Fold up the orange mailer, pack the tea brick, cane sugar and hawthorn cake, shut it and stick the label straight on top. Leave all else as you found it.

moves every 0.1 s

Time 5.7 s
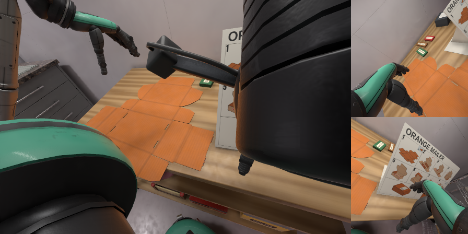C545 R525553283500600500566499575096t515488623i521606624m504606625r487607622l472604602e587508232 L448533349500600500434500425096t515512623i521394624m504394625r487393622l472396602e388542291 E543533

hold
R500497499 L500497499
R499490499e498487496 L499490499e504499506
R499482499501500499500e496475491 L498481498501500500500e505494508
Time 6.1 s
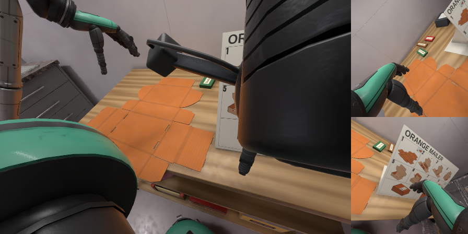C544 R525552283500600501566499575096t515488623i521606624m504606625r487607622l472604602e587509232 L449532350500600500434500425096t515512623i521394624m504394625r487393622l472396602e390545293 E543533

R499475499e495470489 L498474498e505486507
R499473498e495471489 L498472498e504482507
R500473500e495470489 L500473499500500500500e503479505
R500477500e496473490 L501477500e501479502
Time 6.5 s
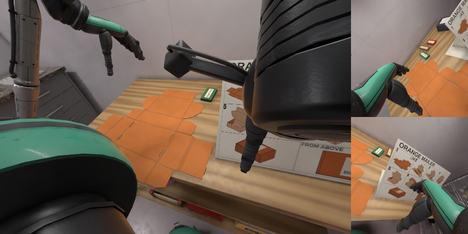C542 R530554288501600501567498574096t515488623i521606624m504606625r487607622l472604602e589509231 L454534354500600500433501426096t515512623i521394624m504394625r487393622l472396602e396550302 E543533

R500480500e496475491 L500480501e500480500
R500480500e496475491 L500480500e500480500
R500481500e497477492 L500481500e500481500
R500483500e497479493 L500482500e501483500
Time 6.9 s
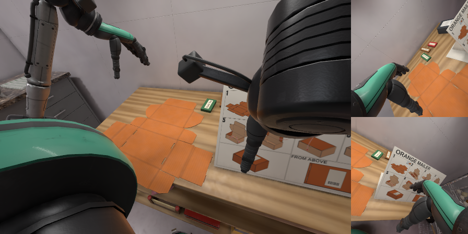C540 R533556291501600501567498574096t515488623i521606624m504606625r487607622l472604602e591509231 L458536359500600500432500426096t515512623i521394624m504394625r487393622l472396602e400552306 E543533

R501482500e497478493 L501481501e501482500
R501482501500500501500e497477492 L501482501e502482500
R501487501e497480493 L500486500500500501500e503486499
R501494500e498489497 L500494501e504494501
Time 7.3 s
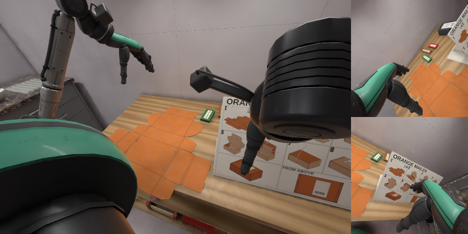C538 R537561295501600501568499574096t515488623i521606624m504606625r487607622l472604602e593511231 L462541363500600500432500427096t515512623i521394624m504394625r487393622l472396602e405556311 E543533

R500499500 L501499501e504502502
R500501501499500500500
hold
hold
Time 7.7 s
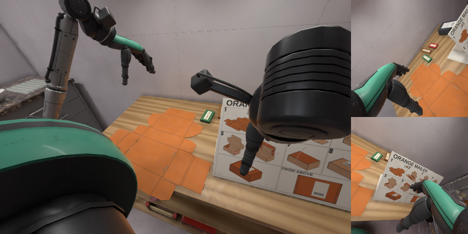C538 R537561295500600500568500574096t515488623i521606624m504606625r487607622l472604602e592510231 L462541363499600500432499427096t515512623i521394624m504394625r487393622l472396602e406556311 E543533

hold
B499501501
B498504502
R500499500 B497508504
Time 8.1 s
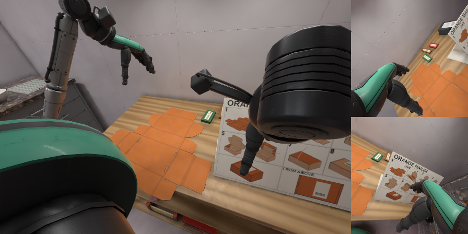C538 R537561295500600500568500574096t515488623i521606624m504606625r487607622l472604602e593510231 L462541363499600500432500427096t515512623i521394624m504394625r487393622l472396602e406556311 E543533

B495512506
B493516508
B491520509
B490524511
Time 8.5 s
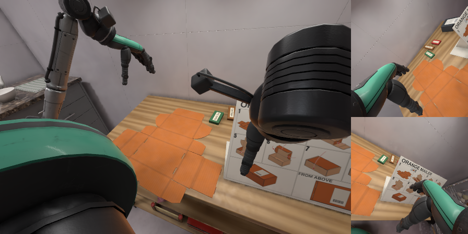C538 R537561295500600500568500574096t515488623i521606624m504606625r487607622l472604602e594510230 L462541363499600500432500427096t515512623i521394624m504394625r487393622l472396602e407556311 E543533

B489527513
B487530515
B485533516
B484536518
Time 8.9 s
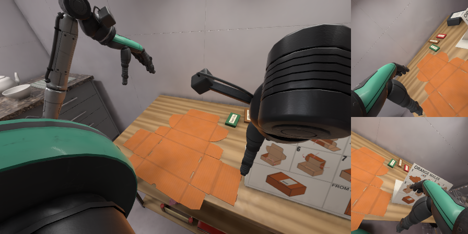C538 R537561295500600500568500574096t515488623i521606624m504606625r487607622l472604602e594510230 L462541363499600500432500427096t515512623i521394624m504394625r487393622l472396602e408556311 E543533

B483539519
B482541520
B481542521
B481544521
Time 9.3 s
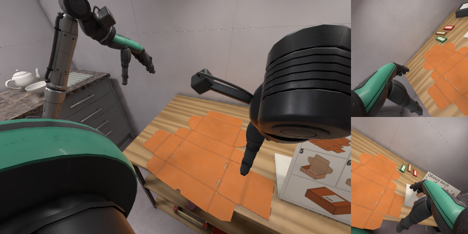C538 R537561295501600500568500574096t515488623i521606624m504606625r487607622l472604602e595510229 L462541363499600500432500427096t515512623i521394624m504394625r487393622l472396602e409556311 E543533

B480546522
B480546523
B479547523
B479547523
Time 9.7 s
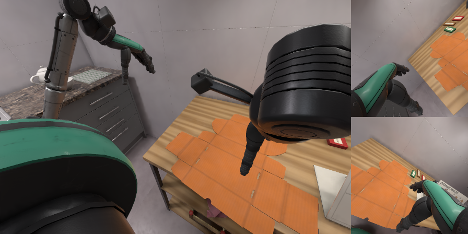C538 R537561295501600500568500574096t515488623i521606624m504606625r487607622l472604602e595510229 L462541363499600500432500427096t515512623i521394624m504394625r487393622l472396602e409556311 E543533

B479547523
B480546522
B480545522
B481544522
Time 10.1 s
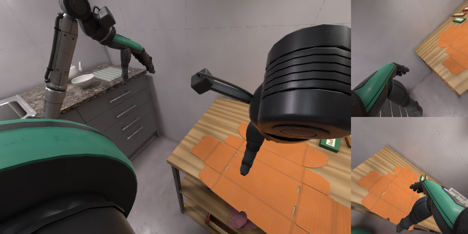C538 R537561295501600500568500574096t515488623i521606624m504606625r487607622l472604602e595510229 L462541363500600500432500427096t515512623i521394624m504394625r487393622l472396602e409556311 E543533

B482543521
B482540519
B483538518
B484536518
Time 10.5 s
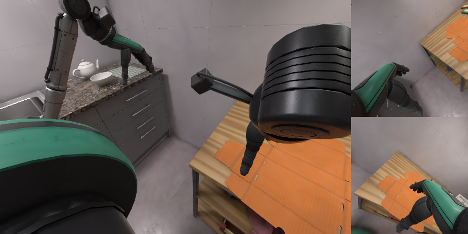C538 R537561295501600500568499574096t515488623i521606624m504606625r487607622l472604602e595510230 L462541363500600500432500427096t515512623i521394624m504394625r487393622l472396602e409556311 E543533

B486533516
B487530514
B489527513
B490523512
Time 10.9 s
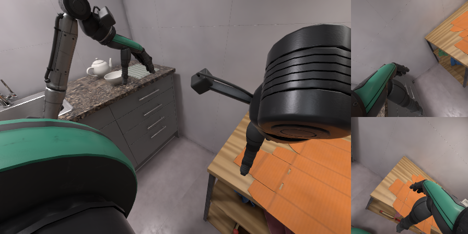C538 R537561295501600500568499574096t515488623i521606624m504606625r487607622l472604602e594510230 L462541363500600500432500427096t515512623i521394624m504394625r487393622l472396602e408556311 E543533

B492519510
B493515507
B495511505
B497508504
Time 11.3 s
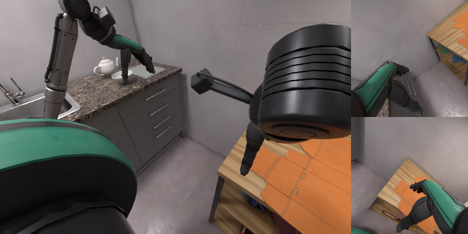C538 R537561295501600500568499574096t515488623i521606624m504606625r487607622l472604602e593510231 L462541363500600500432500427096t515512623i521394624m504394625r487393622l472396602e407556311 E543533

hold
hold
hold
hold
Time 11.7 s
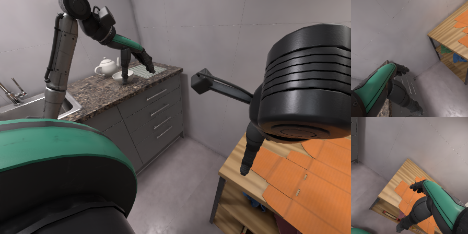C538 R537561295501600500568500574096t515488623i521606624m504606625r487607622l472604602e593510231 L462541363500600500432500427096t515512623i521394624m504394625r487393622l472396602e406556311 E543533

hold
R499500500
hold
hold
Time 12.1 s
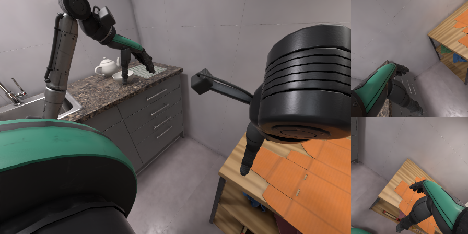C538 R537561295501600500568500574096t515488623i521606624m504606625r487607622l472604602e593510231 L462541363500600500432500427096t515512623i521394624m504394625r487393622l472396602e406556311 E543533

hold
E487501
E460504
E425508
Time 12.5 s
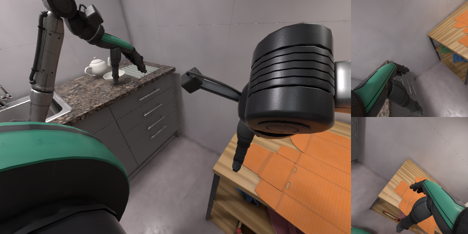C539 R531561298501600500561500579096t515488623i521606624m504606625r487607622l472604602e592510239 L450541359500600500439500421096t515512623i521394624m504394625r487393622l472396602e399556303 E538534

E394511
E376513
E373513
E388512
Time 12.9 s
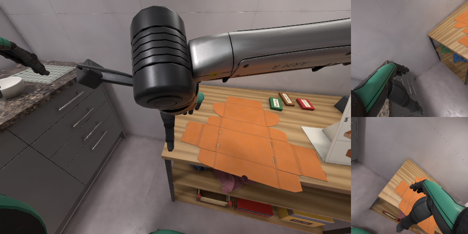C544 R493559306500600500514500599096t515488623i521606624m504606625r487607622l472604602e575508284 L392539319500600500485500401096t515512623i521394624m504394625r487393622l472396602e375554245 E509537

E417509
hold
hold
hold
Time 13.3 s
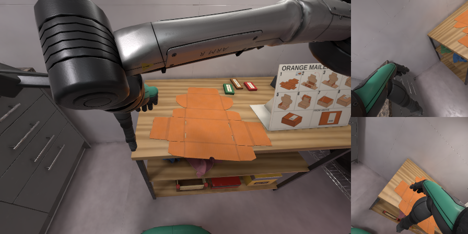C545 R476559303500600501493500600096t515488623i521606624m504606625r487607622l472604602e561508299 L375539294500600500507500400096t515512623i521394624m504394625r487393622l472396602e374554218 E496538

hold
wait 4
R499501498498500501500
R498504493494500503500
R497507488489501506500e506508502
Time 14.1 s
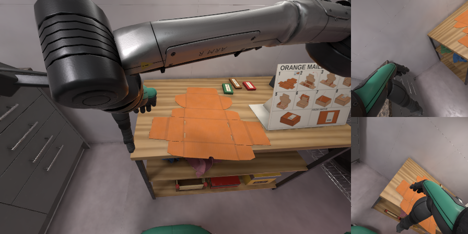C545 R475559301498600497492503600096t515488623i521606624m504606625r487607622l472604602e561509300 L375539294500600500507500400096t515512623i521394624m504394625r487393622l472396602e374554217 E496538

R495509482484502508500e508512502
R492509476479502511500e510514503
R490508470475504513500e513519504
R489503465470506515500e515524504
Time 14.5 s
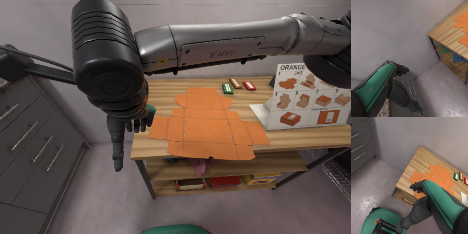C545 R472563290483593468494531595096t515488623i521606624m504606625r487607622l472604602e565515301 L375539294500600500507500400096t515512623i521394624m504394625r487393622l472396602e374554217 E496538

R487496461465507518500e516526502
R487488460460510519500e520530501
R487476462455513520500e522531498
R487465467451515520500e523537497
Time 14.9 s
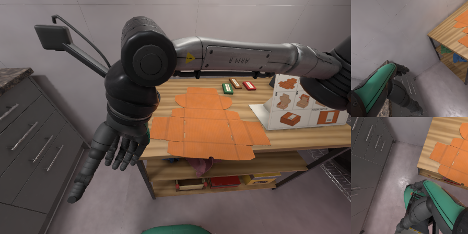C545 R465557271454554429491576564096t515488623i521606624m504606625r487607622l472604602e573527301 L375539294500600500507500400096t515512623i521394624m504394625r487393622l472396602e374554217 E496538

R489453478447518520500e524537493
R493446492443521519500e526539489
R498440510440523517500e528538485
R504442530437524516500e527538482
